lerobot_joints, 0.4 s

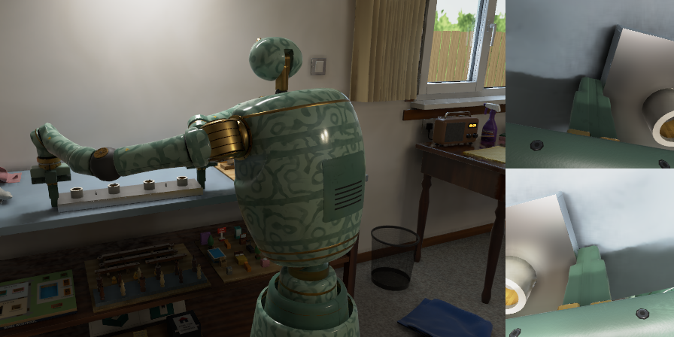R joints 107 -1 -98 91 -118 99 81, 446 78 20, 0 -1 -100, -34 -94 1, 0. L joints 82 49 -44 50 103 -123 -165, 607 530 20, 0 0 -100, -33 -94 0, 0. Torso joints 189. Base. Camera -784 933 522, 72 -64 -28, -66 -75 1
{"right_j1.pos": 107.4, "right_j2.pos": -1.3, "right_j3.pos": -98.4, "right_j4.pos": 91.1, "right_j5.pos": -118.4, "right_j6.pos": 98.8, "right_j7.pos": 81.4, "right_grip.pos": 0, "left_j1.pos": 81.8, "left_j2.pos": 49.0, "left_j3.pos": -44.0, "left_j4.pos": 49.6, "left_j5.pos": 103.1, "left_j6.pos": -123.3, "left_j7.pos": -164.8, "left_grip.pos": 0, "t1.pos": 188.7, "forward.pos": 0.0, "left.pos": 0.0, "turn_left.pos": 0.0}

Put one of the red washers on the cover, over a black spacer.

{"right_j1.pos": 107.7, "right_j2.pos": 0.2, "right_j3.pos": -98.0, "right_j4.pos": 93.3, "right_j5.pos": -118.6, "right_j6.pos": 98.7, "right_j7.pos": 82.2, "right_grip.pos": 1, "left_j1.pos": 83.6, "left_j2.pos": 47.9, "left_j3.pos": -43.7, "left_j4.pos": 45.5, "left_j5.pos": 102.1, "left_j6.pos": -123.3, "left_j7.pos": -167.5, "left_grip.pos": 0, "t1.pos": 188.6, "forward.pos": -0.1, "left.pos": 0.1, "turn_left.pos": 0.0}
